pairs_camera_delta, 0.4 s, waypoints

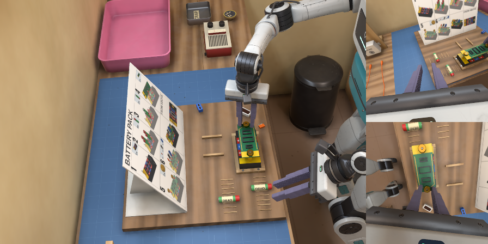R 209 0 1514, 9 66 75, -97 -12 22, 29. L 258 185 1241, -66 37 65, 20 -75 64, 30. Base. Camera 1266, -9 -66 -75

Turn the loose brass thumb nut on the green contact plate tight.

R: position x=+0 y=+0 z=+0 rotation rx=+0.5 ry=+4.1 rz=+4.7 grip=-29 | L: position x=+0 y=+0 z=+0 | base forward=+0 left=+0 turn_left=+0.0
